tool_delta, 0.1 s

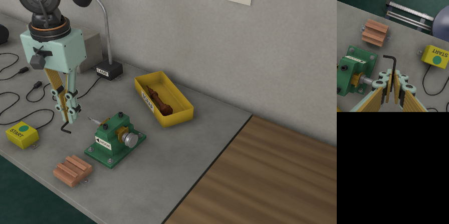R -261 590 728, 1 100 0, -92 1 39, 5. Camera 1482, 1 62 78, 100 -1 0

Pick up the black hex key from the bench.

R495464464499500507499
